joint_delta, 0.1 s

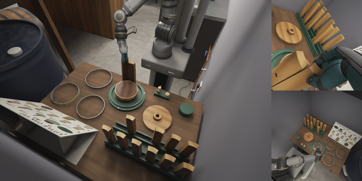R joints 9 -10 -38 134 38 51 -99, 322 -141 1016, -1 -1 -100, 88 48 -2, 12, tips 13 26 104, 20 51 105, 5 51 105. Torso joints 575. Base. Camera 892 181 1557, -57 -25 -78, -42 91 2

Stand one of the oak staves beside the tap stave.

R494515497508523484481488t503527488i498487495m499486493 B500500500
